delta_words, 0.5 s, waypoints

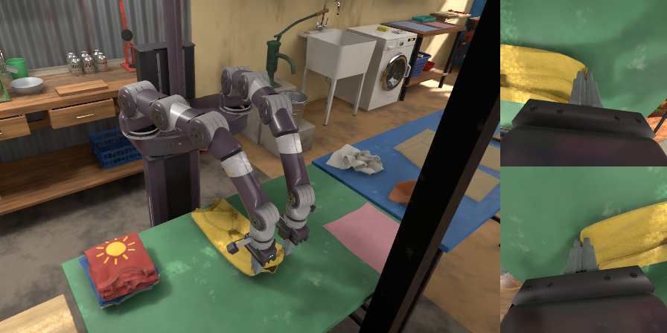R 72 847 741, -1 100 8, -59 -7 81, 4. L 170 847 821, -6 100 3, 59 6 -81, 4. Base. Camera 1709, 3 55 84, 100 -6 0

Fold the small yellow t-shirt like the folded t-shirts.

R left 29 up 64 away 37 tipaway 3 tipright 2 close 4 L left 29 up 64 away 38 tipnear 1 ccw 1 tipleft 4 close 4
